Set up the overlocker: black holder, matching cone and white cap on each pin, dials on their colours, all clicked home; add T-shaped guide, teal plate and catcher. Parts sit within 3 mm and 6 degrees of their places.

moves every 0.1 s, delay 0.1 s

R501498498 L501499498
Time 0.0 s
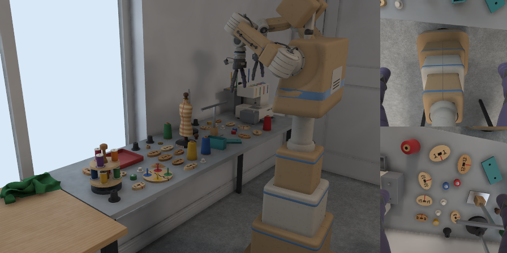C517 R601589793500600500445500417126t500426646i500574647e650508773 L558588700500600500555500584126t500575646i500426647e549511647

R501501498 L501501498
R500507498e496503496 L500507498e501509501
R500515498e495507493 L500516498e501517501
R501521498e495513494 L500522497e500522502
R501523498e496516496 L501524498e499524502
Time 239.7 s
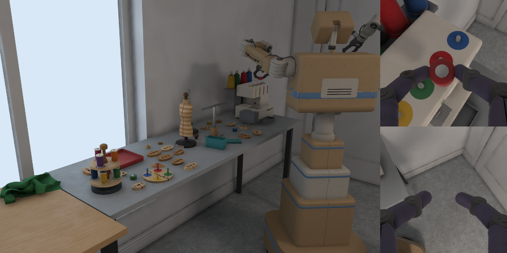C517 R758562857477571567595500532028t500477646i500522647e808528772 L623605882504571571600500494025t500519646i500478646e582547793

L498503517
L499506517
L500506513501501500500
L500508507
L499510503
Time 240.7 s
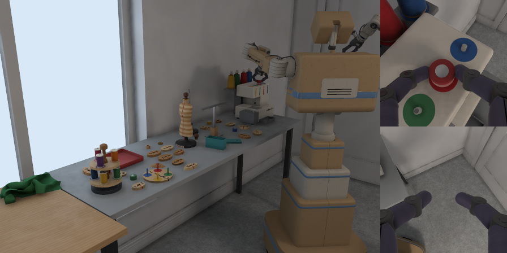C517 R758561857477571567595500532028t500477646i500522647e808528771 L622612891505570571600500493025t500519646i500478646e587552797

hold
L500499498
hold
Lt500475488i500538480
L499502499t500462477i500553462
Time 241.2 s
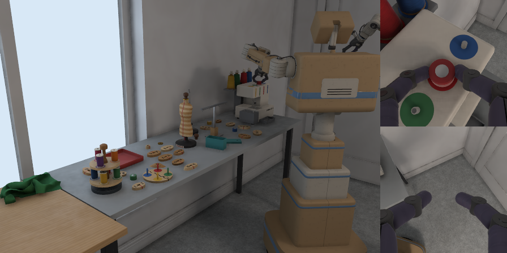C517 R758561857477571567595500532028t500477646i500522647e808528772 L623614891505570571600500493025t500519646i500478646e587553797

L499505499t500458471i500557452
L499508499t500457470
L499512499t500458471i500558452
L498516499
L498518499t500459471i500558453
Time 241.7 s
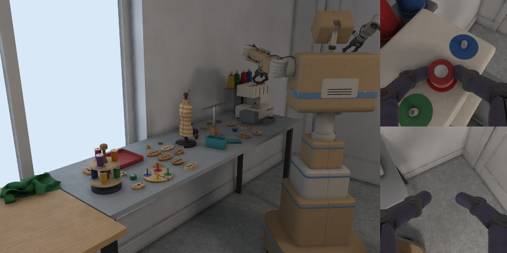C517 R759561856477571567595500532028t500477646i500522647e808528772 L623615891505569572600500493024t500518645i500478645e587555797

L498518499498500501500
L499500500500500500500
hold
hold
hold
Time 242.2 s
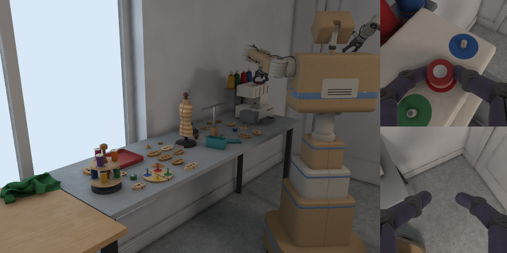C517 R758562857477571567595500532028t500477646i500522647e808528772 L623616891505569572600500493024t500517644i500477645e587555798

hold
hold
L498500499
L498499498
hold
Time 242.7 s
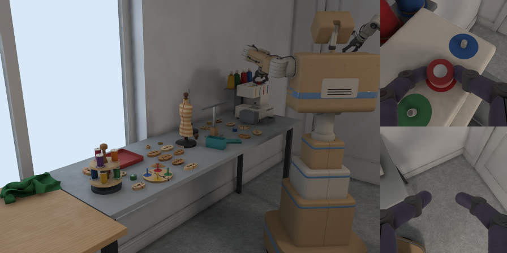C517 R758562857477571567595500532028t500477646i500522647e808528772 L623616891505569572600500493024t500517644i500477645e587555797

L498499498499500500500
L497499497498500500500
L497497497498500500500
L497496497
L498495497
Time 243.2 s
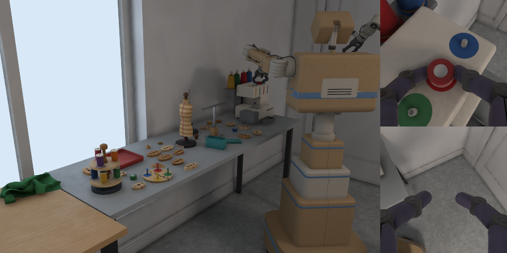C517 R759562857477571567595500532028t500477646i500522647e808528771 L623616891505570571600500493024t500517644i500477645e587554798

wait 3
Lt500477489i500536483
Lt500501500i500501500
Lt500502500i500498500
L498497498t500503500i500496500
Li500497500
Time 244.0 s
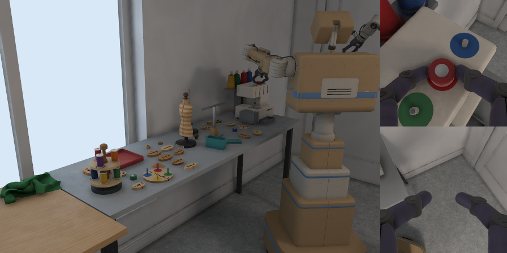C517 R758561856477571567595500532028t500477646i500522647e808528771 L622615891505571571600500493029t500521645i500476646e587554797

hold
Lt500500499i500499500
hold
L499492498
L499480498
L492472495499499500500i500501500
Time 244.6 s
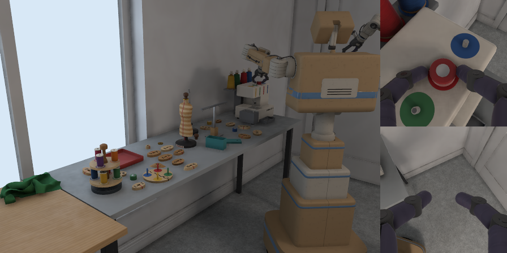C517 R758562857477571567595500532028t500477646i500522647e808528771 L622614891505571571600500493033t500523644i500473646e587553797

L480471488t500503501i500500501
L467475482498497500500t500504501i500499500
L458483477498496500500t500505502i500499500
L454490475497496500500
L450494473497496500500t500502501
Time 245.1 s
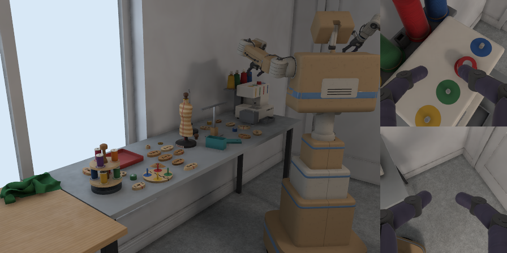C517 R758561856477571567595500532028t500477646i500522647e808528771 L610601884502572569600500497037t500526645i500473646e578546790

L452499474497495500500
L452506474497495500500
L455513475497495500500
L455520476497495500500
L458525477496495500500
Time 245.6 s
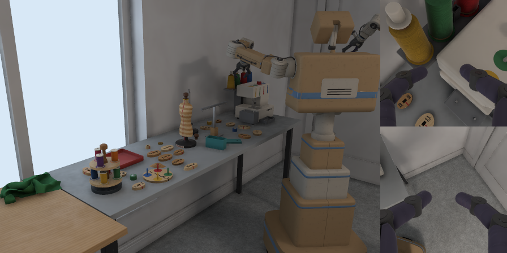C517 R758561856477571567595500532028t500477646i500522647e808528772 L583603870496575566600500506039t500528646i500472646e561548776

L460529478496495500500t500501500
L463532479497495500500
L464536480497495500500
L467537482497495499500
L469538483498495499500
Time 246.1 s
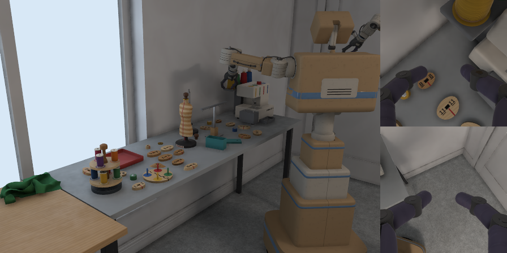C517 R758561856477571567595500532028t500477646i500522647e808528772 L563619860491579560599500515040t500529646i500472646e551557765

L470539483498495500500e495512493
L470542482497495500500
L471541483498495499500
L472542484498495499500
L473543485498496500500
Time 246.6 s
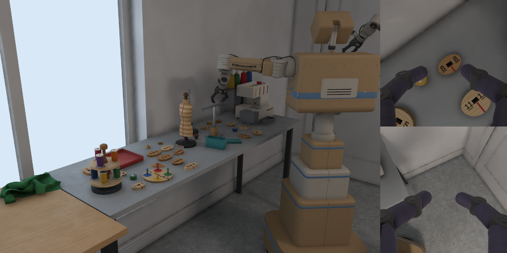C517 R758561856477571567595500532028t500477646i500522647e808528772 L544644850486583554597500525040t500529646i500472646e548565760

L476543486498496500500
L481539488499497500500
L487533491499498500500
L495521495
L499508498500499500500
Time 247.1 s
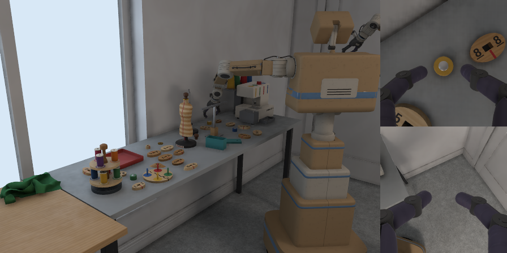C517 R758561857478571567595500532028t500477646i500522647e808528772 L532665843484585551595500530040t500529646i500472646e549574762

L501500499
hold
hold
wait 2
L502497500
hold
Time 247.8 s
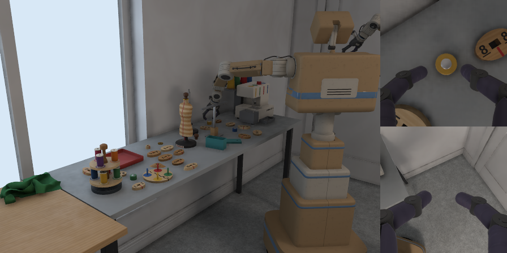C517 R758561856478571567595500532028t500477646i500522647e808528772 L531669843483585550595500532040t500529646i500472646e550576763

hold
hold
L501506502t500503500i500496500
L501514504
L500517505t500503500
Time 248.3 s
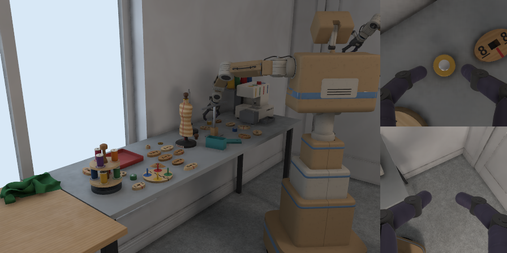C517 R758561856478571567595500532028t500477646i500522647e808528772 L532670844484585550595500531041t500529646i500472646e550577764

L499514505
L499507503
hold
L501498499
hold
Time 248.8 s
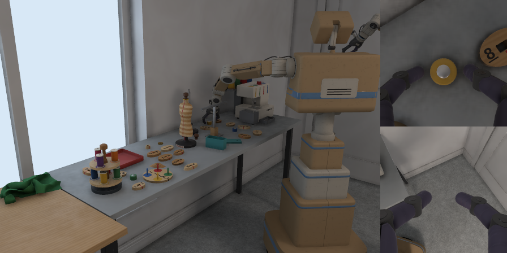C517 R758561856478571567595500532028t500477646i500522647e808528772 L531677846484585550595500532047t500532646i500469646e554581768

Lt500495500i500505500
hold
Lt500495500
Lt500495500i500505500
Lt500495500i500505500
Lt500495500
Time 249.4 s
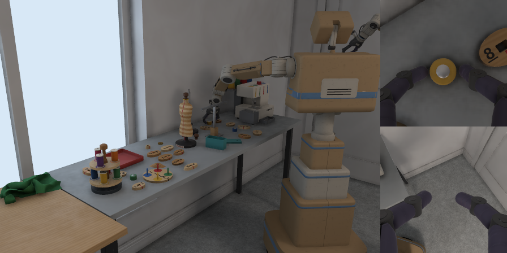C517 R758561856478571567595500532028t500477646i500522647e808528772 L531677846483585550595500532036t500526646i500474646e554581768

Lt500495500i500504500
Lt500499500i500501500
Lt500492497i500513496
Lt500485494i500524491
L500496499t500479491i500532486
L501487499i500530486
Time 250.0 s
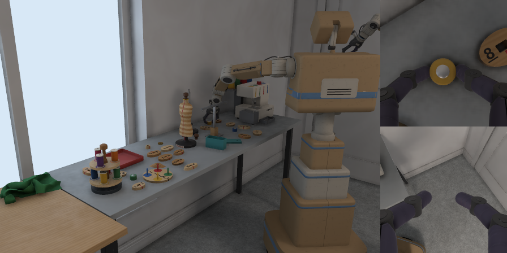C517 R758561856478571567595500532028t500477646i500522647e808528772 L531677846483585550595500532026t500521646i500478646e554581768

L502475499500501500500t500479491i500531486
L508464500500502500500
L514457502500503500500
L521455504500505500500
L527456505500505500500
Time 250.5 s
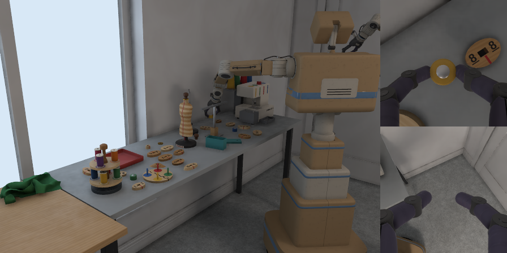C517 R758561856478571567595500532028t500477646i500522647e808528772 L533665846484585551595500530025t500520645i500479646e550573763

L531458506500505500500
L534459507500506500500
L535462507499506500500e505482508
L537462508499506500500e507480511
L537464508500506500500
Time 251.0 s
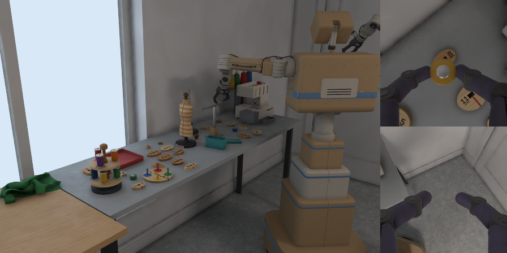C517 R758561856478571567595500532028t500477646i500522647e808528772 L551641850490585552598500519025t500520645i500479646e549563762

L538465507500506500500
L538466507500506499500
L539466507499506499500
L540466508499506500500
L540468508500506500500
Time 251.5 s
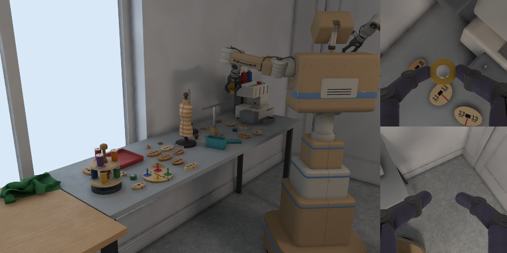C517 R758561856478571567595500532028t500477646i500522647e808528772 L569624854496585553600500508025t500520645i500479646e553554768

L539470508500506500500
L539470508500505500500
L540473507500505500500
L540476507500505500500
L531489506
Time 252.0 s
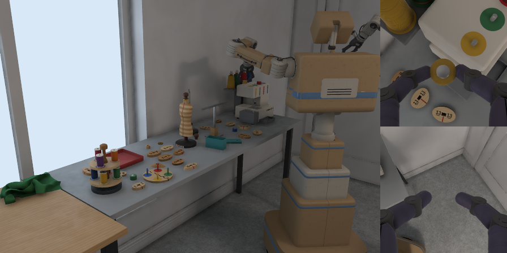C517 R758561857478571567595500532028t500477646i500522647e808528772 L594606860501585553600500497025t500520645i500479646e564545778

L521499504500502500500e514495511
L509502501
L502500499
hold
hold
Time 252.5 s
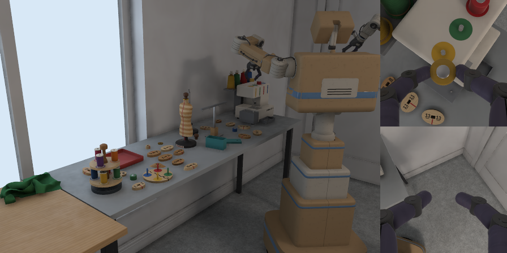C517 R758561857477571567595500532028t500477646i500522647e808528772 L604604862503585553600501493025t500520645i500479646e569542782

hold
L500499499
hold
L499500498
hold
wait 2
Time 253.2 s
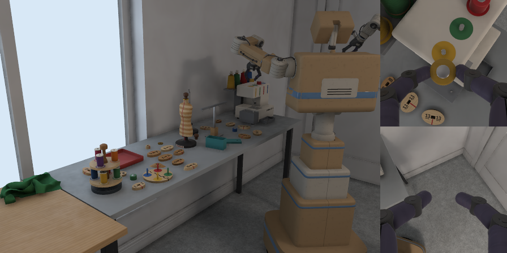C517 R758561856477571567595500532028t500477646i500522647e808528772 L604605862503585553600500493025t500520645i500479646e569542782

L501500508502500501500
L502503517504500502500
L501506517504500502500
L501507513504500502500
L501509508
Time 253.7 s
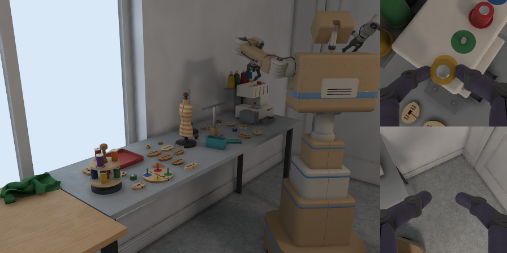C517 R758562857477571567595500532028t500477646i500522647e808528772 L604607869501582557600503493025t500520645i500479646e572543785

L500510503
L500508501501500500500
L499506499
L500506498
L500507498
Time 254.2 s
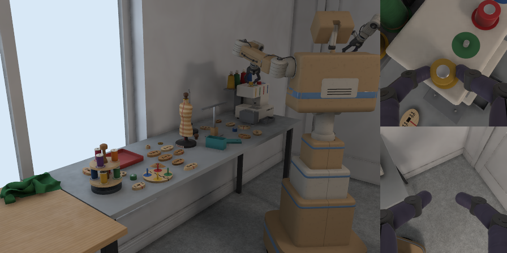C517 R758561856477571567595500532028t500477646i500522647e808528772 L604612871500581558600504493025t500520645i500479646e572546787

L499506499
hold
hold
L500502499t500475488i500537480
L500505499t500462477i500552461
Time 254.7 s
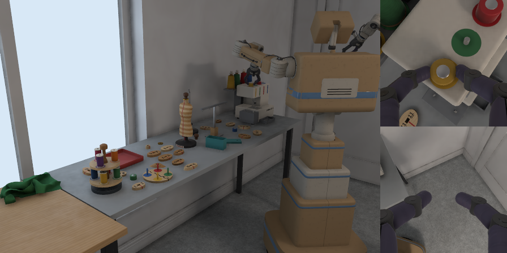C517 R758561857477571567595500532028t500477646i500522647e808528772 L604614871500581558600504493025t500520645i500479646e572548787

L499508499t500458472i500556452
L499513499t500458472i500557451
L499517499t500459473
L498519499t500459472i500557453
L498500500500500500500
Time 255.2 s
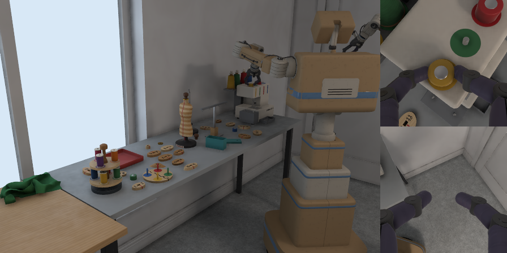C517 R759561856477571567595500532028t500477646i500522647e808528772 L605615871500580560600504494024t500518644i500478645e572549787

hold
hold
hold
hold
hold
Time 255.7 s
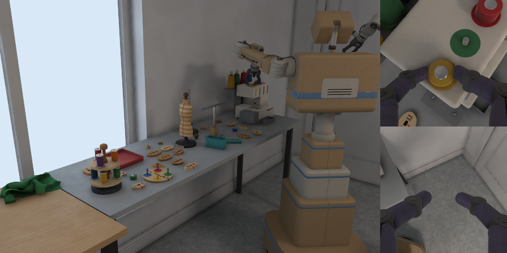C517 R758561856477571567595500532028t500477646i500522647e808528772 L605615871500580560600504494023t500517643i500478645e572549787

L499500499
L499499499
hold
L498500498499500500500
L497499497498501500500
L497498498
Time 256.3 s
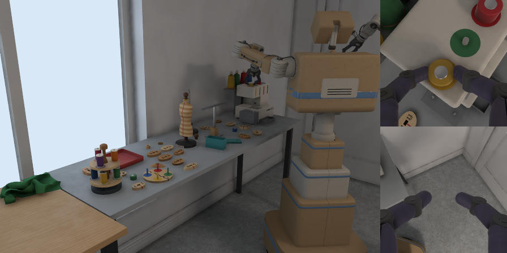C517 R758561857477571567595500532028t500477646i500522647e808528772 L605615871500580559600504494023t500517643i500478645e572549787

L497497498
hold
hold
L499496498
hold
L499497498
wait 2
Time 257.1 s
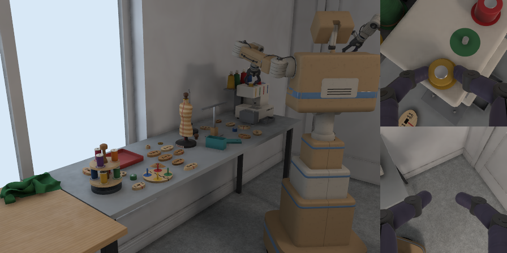C517 R758561857477571567595500532028t500477646i500522647e808528771 L605615871501581558600504493023t500518643i500478645e572548787

Lt500477489i500536482
Lt500501500i500501500
Lt500502500i500498500
L500497498t500503500i500496500
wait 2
Lt500501500
Lt500504501i500499500
L500494498t500505501
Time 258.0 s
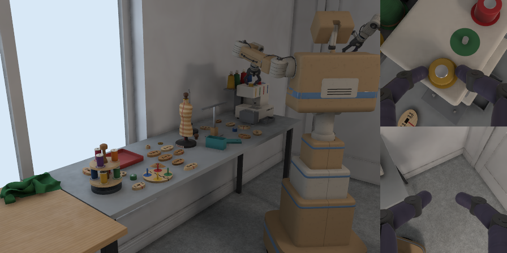C517 R758561856477571567595500532028t500477646i500522647e808528772 L605614871501581558600504493032t500522644i500474646e572548787

L499486498t500505502
L499476499
L500468499i500499501
L500463499t500501500
L500462499
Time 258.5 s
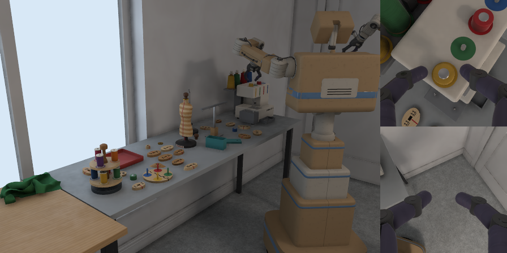C517 R758561857477571567595500532028t500477646i500522647e808528772 L605605871501581558600504493039t500528646i500473646e573543786

L500474498
L500497498
L499509499
hold
hold
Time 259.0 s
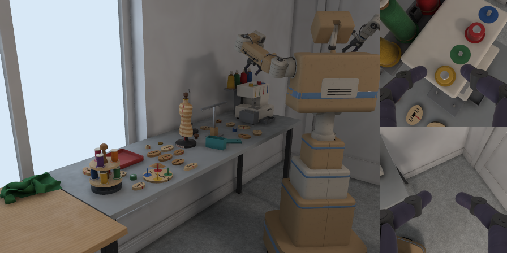C517 R758561857477571567595500532028t500477646i500522647e808528772 L605597871501581558600504493040t500529646i500472647e574540785

hold
hold
hold
L500499499 B500501502
B500506509
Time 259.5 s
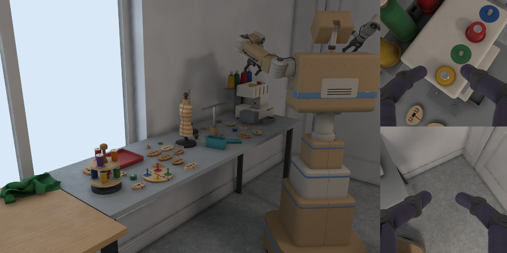C517 R758561856477571567595500532028t500477646i500522647e808528772 L605597871501581558600504493040t500529646i500472647e574540785

B501512518
B501518527
B501524536
B501530544
B501535552
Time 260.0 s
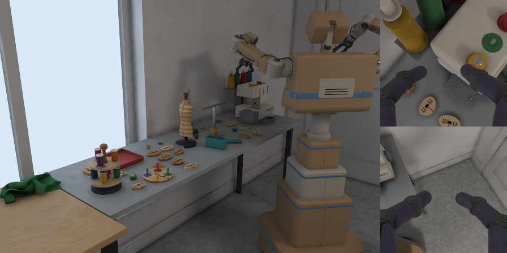C517 R744562861473571565593500538028t500477646i500522647e796528781 L589597865497581558600504500040t500529646i500472647e562540775

B501540559
B500543565
B500546570
B500550575
B500552577
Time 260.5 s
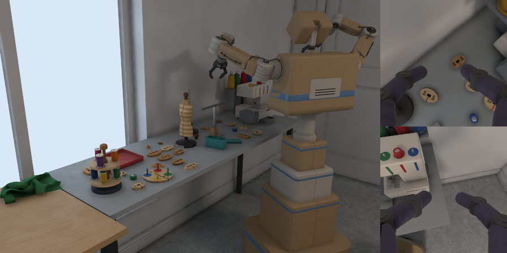C517 R685562868458571556580500560028t500477646i500522647e759528803 L535597834483581556597504524040t500529646i500472647e532540743

L500499498 B500553580
B500554581
B500553578
B500551576
B500549574
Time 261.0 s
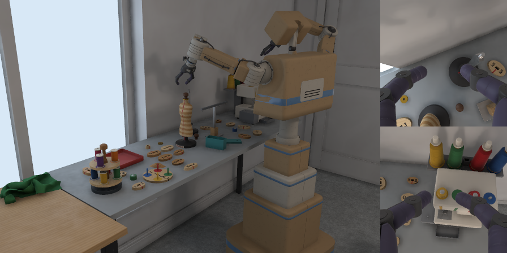C517 R614561857443571541559500581028t500477646i500522647e705528817 L481597779467581548585504552040t500529646i500472647e506540692

B500547571
B500545567
B500540560
B501535553
B501531546
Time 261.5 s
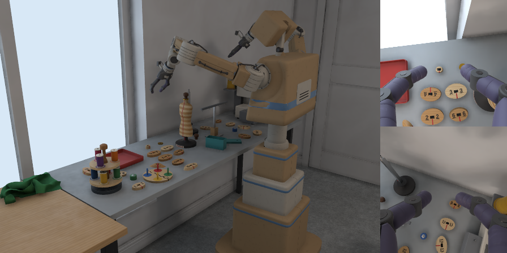C517 R558561831434571525536500593028t500477646i500522647e656528816 L450597721456581538569504573040t500529646i500472647e497540644

B501525537
B501519528
B500512519
B500506510
hold
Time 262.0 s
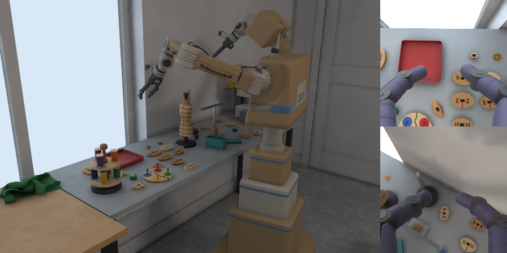C517 R534561813432571516523500597028t500477646i500522647e633528811 L441597690451581532559504581040t500529646i500472647e498540619

hold
hold
hold
L501500497t500501500i500499499
L501506489500497500500t500504500i500496499
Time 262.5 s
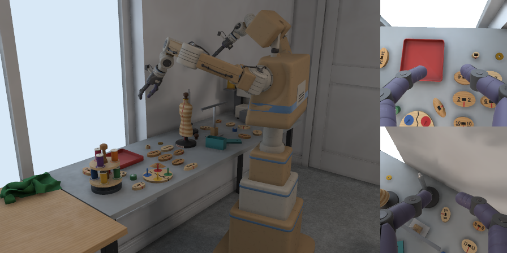C517 R533561813431571516522500597028t500477646i500522647e632528811 L441597689451581531558504581040t500529646i500472647e498540618

L500514480500494500500
L499523472500491499500i500497500
L499532467500488499500
L498536465500485499500
L498538463500484499500
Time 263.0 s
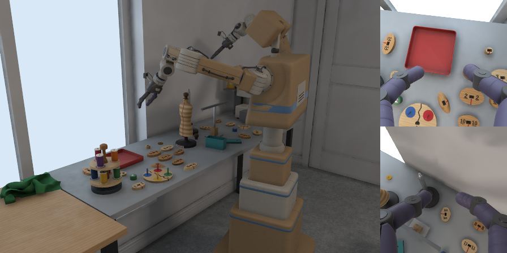C517 R533561813431571516522500597028t500477646i500522647e632528811 L440608678448582524547504588047t500532646i500468646e497545611

L499537465501484499500
L499537465501483499500
L499538464500482498500
L499538465500482499500
L499539465500482499500
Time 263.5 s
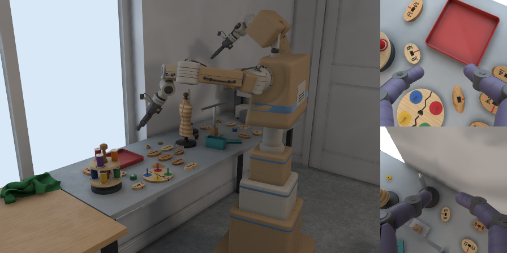C517 R533561812431571516522500597028t500477646i500522647e632528811 L439629658445583508517502599048t500532646i500468646e496556604

L499539466501482499500
L499539467501483499500
L498539468501484499500e499517502
L499541470501485500500
L499540473501486500500
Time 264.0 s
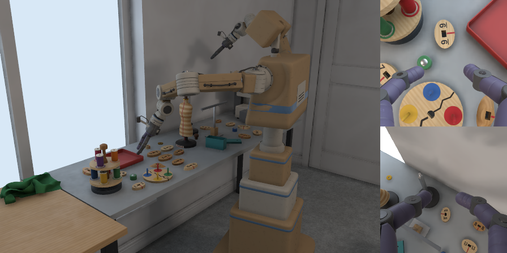C517 R533561812431571516522500597028t500477646i500522647e632528811 L437652639447585491483501599048t500532646i500468646e496566602

L500534481500489500500
L500526489500493500500
L501514495
L502504498500499500500
hold
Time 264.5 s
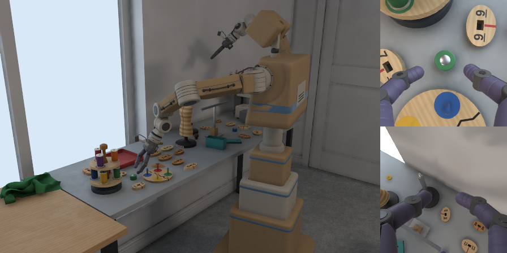C517 R533561812431571516522500597028t500477646i500522647e632528811 L437669630450585482466500594048t500532646i500468646e496575605

hold
hold
hold
L495507499
L490516499
L490518498
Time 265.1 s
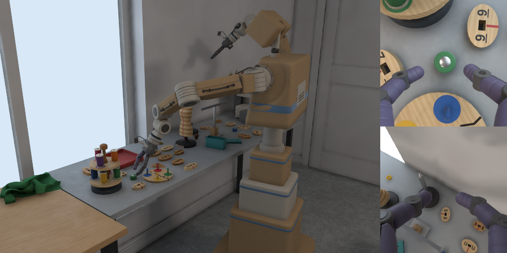C517 R533561812431571516523500597028t500477646i500522647e632528811 L435672629450585482466500594048t500532646i500468646e495576606

L492515497
L496507498
L500501499
hold
hold
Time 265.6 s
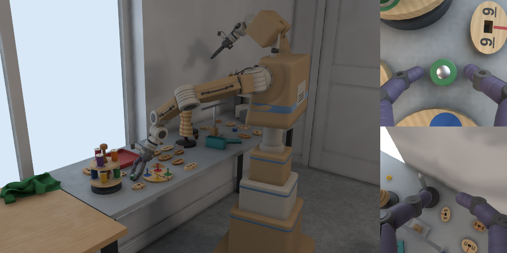C517 R533561812431571516522500597028t500477646i500522647e632528811 L432677629450585482466500594048t500532646i500468646e495581610

L501498500
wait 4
Lt500495500i500505500
hold
hold
Lt500495500i500504500
Li500504500
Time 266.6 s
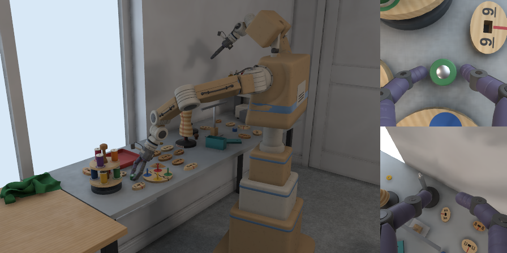C517 R533561812431571516522500597028t500477646i500522647e632528811 L432677629450585482466500594038t500528646i500473646e495581610

Lt500496500i500504500
Lt500496500i500504500
Lt500496500i500504500
Lt500501500i500500501
Lt500493498i500512497
Lt500485494i500523491
